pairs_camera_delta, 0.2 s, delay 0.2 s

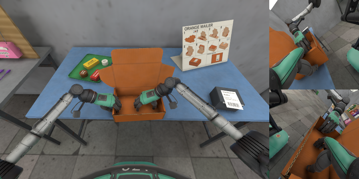R 62 107 636, -2 63 78, -100 4 -5, 76, tips 14 1 124, 21 92 126, 4 92 125, -13 93 122, -28 94 108. L -109 118 617, 25 60 76, -97 18 18, 5, tips 16 -40 123, 21 -60 124, 4 -60 124, -12 -60 121, -28 -65 109. Base. Head 0 48. Camera 577, 0 -63 -77

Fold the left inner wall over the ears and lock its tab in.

R: position x=+2 y=-33 z=-39 rotation rx=-0.9 ry=-1.0 rz=+1.2 grip=-4 thumb thumb_x=+5 thumb_y=+3 thumb_z=+1 index index_x=+0 index_y=+0 index_z=+0 middle middle_x=+0 middle_y=-1 middle_z=+0 ring ring_x=+0 ring_y=-1 ring_z=+0 little little_x=+0 little_y=+0 little_z=+0 | L: position x=+0 y=+1 z=+0 rotation rx=-1.0 ry=+0.3 rz=-1.6 grip=-5 thumb thumb_x=+1 thumb_y=-14 thumb_z=-5 index index_x=+0 index_y=+7 index_z=-2 middle middle_x=+0 middle_y=+1 middle_z=-1 ring ring_x=+0 ring_y=+2 ring_z=-1 little little_x=-1 little_y=+0 little_z=+0 | base forward=+0 left=+0 turn_left=+0.0 | head pan=+0.0 tilt=-0.1
